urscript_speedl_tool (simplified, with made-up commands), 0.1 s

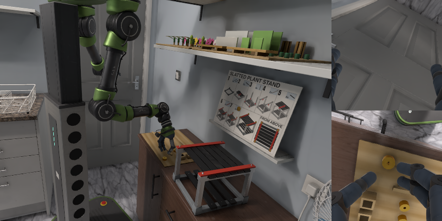R 51 598 1069, 0 100 0, -69 0 72, 29, tips 0 -24 146, 12 23 147, -12 22 147. L -470 360 1947, 1 88 48, -73 33 -59, 126, tips 0 75 145, 12 -74 147, -12 -74 147. Base. Camera 1471, 3 32 95, 100 -8 0

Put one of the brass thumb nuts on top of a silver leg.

right: speedl(in_tool([0.000, -0.006, 0.035, 0.00, 0.00, 0.00]), a=5)
right: rq_move(197)
right: set_thumb([0.000, 0.000, 0.000])
right: set_index([0.000, 0.000, 0.000])
right: set_middle([0.000, 0.000, 0.000])
left: speedl(in_tool([0.000, 0.000, 0.000, 0.00, 0.00, 0.00]), a=5)
left: rq_move(0)
left: set_thumb([0.000, 0.000, 0.000])
left: set_index([0.000, 0.000, 0.000])
left: set_middle([0.000, 0.000, 0.000])
set_base([0.000, 0.000, 0.00])
